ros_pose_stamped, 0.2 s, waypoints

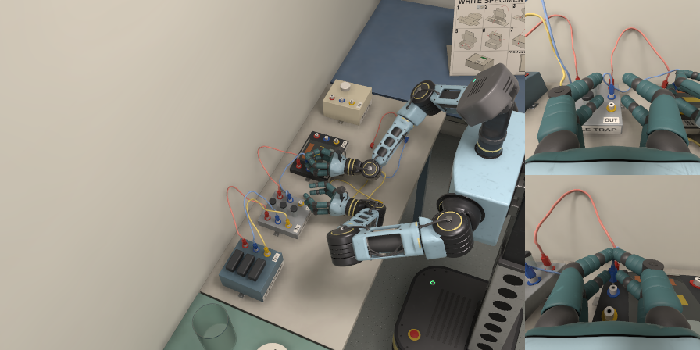R 623 -76 81, 99 13 -1, 13 -99 0, 0, tips 19 -3 129, 19 6 130, -19 11 131, -19 -10 131. L 548 77 103, 100 -1 -2, -1 -100 0, 25, tips 19 21 131, 19 -21 131, -19 -21 131, -19 21 131. Base. Camera -4 1067 1615, 38 -51 -77, -88 -45 -13
right_pose: {position: {x: 0.6235, y: -0.0755, z: 0.0806}, orientation: {x: -0.710, y: -0.047, z: -0.701, w: 0.046}}
right_gripper: {position: 0.0000}
right_thumb: {thumb_x: 0.0187, thumb_y: -0.0034, thumb_z: 0.1289}
right_index: {index_x: 0.0186, index_y: 0.0055, index_z: 0.1300}
right_middle: {middle_x: -0.0186, middle_y: 0.0113, middle_z: 0.1308}
right_ring: {ring_x: -0.0186, ring_y: -0.0097, ring_z: 0.1305}
left_pose: {position: {x: 0.5482, y: 0.0773, z: 0.1034}, orientation: {x: 0.714, y: -0.002, z: 0.700, w: 0.005}}
left_gripper: {position: 0.0251}
left_thumb: {thumb_x: 0.0185, thumb_y: 0.0206, thumb_z: 0.1313}
left_index: {index_x: 0.0186, index_y: -0.0206, index_z: 0.1310}
left_middle: {middle_x: -0.0186, middle_y: -0.0209, middle_z: 0.1312}
left_ring: {ring_x: -0.0186, ring_y: 0.0209, ring_z: 0.1313}
base: {forward: 0.0000, left: 0.0000, turn_left: 0.000}

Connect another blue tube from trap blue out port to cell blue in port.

right_pose: {position: {x: 0.6231, y: -0.0759, z: 0.0728}, orientation: {x: -0.710, y: -0.048, z: -0.701, w: 0.046}}
right_thumb: {thumb_x: 0.0186, thumb_y: 0.0240, thumb_z: 0.1089}
right_index: {index_x: 0.0186, index_y: -0.0348, index_z: 0.0935}
right_middle: {middle_x: -0.0186, middle_y: -0.0338, middle_z: 0.0930}
right_ring: {ring_x: -0.0186, ring_y: 0.0342, ring_z: 0.0927}
left_pose: {position: {x: 0.5482, y: 0.0773, z: 0.1035}, orientation: {x: 0.714, y: -0.002, z: 0.700, w: 0.005}}
left_gripper: {position: 0.0247}
left_index: {index_x: 0.0186, index_y: -0.0204, index_z: 0.1310}
left_middle: {middle_x: -0.0186, middle_y: -0.0204, middle_z: 0.1311}
left_ring: {ring_x: -0.0186, ring_y: 0.0210, ring_z: 0.1312}
base: {forward: 0.0000, left: 0.0002, turn_left: 0.000}
